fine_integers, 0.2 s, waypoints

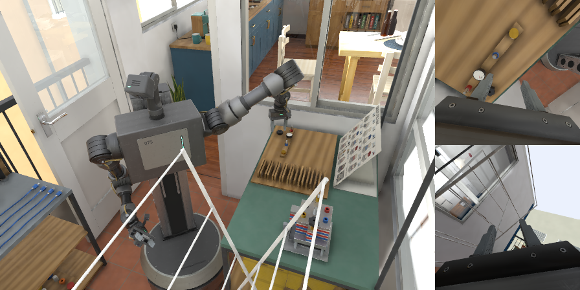R 344 -174 785, 81 19 56, -31 -67 68, 50. L -30 646 903, 0 -1 -100, -22 -98 1, 60. Base. Camera 1220 -90 1862, -77 23 -59, 33 94 -6
34378,-17377,78547,10333,6943,21775,5024,-3021,64567,90290,31144,-3435,44,6002,0,0,0

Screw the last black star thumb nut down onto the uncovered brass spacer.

34421,-17351,78531,10339,6936,21769,5024,-7114,67523,87966,31388,-1258,3,6002,26,-3,-1
